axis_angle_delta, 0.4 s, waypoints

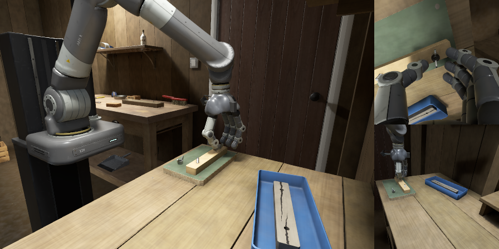R 542 256 70, 5 8 -100, 45 89 10, 33, tips 0 -29 176, 30 26 178, 0 27 178, -30 26 177. Camera 796 -390 310, -51 82 -25, 85 53 1

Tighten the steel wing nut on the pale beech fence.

position: -1.2 0.9 0.1; rotation: -0.85 0.52 0.00 4.5; gripper: 3.4; thumb: 0.0 -0.1 0.0; index: 0.0 0.1 0.0; middle: 0.0 0.1 0.0; ring: 0.0 0.1 0.0
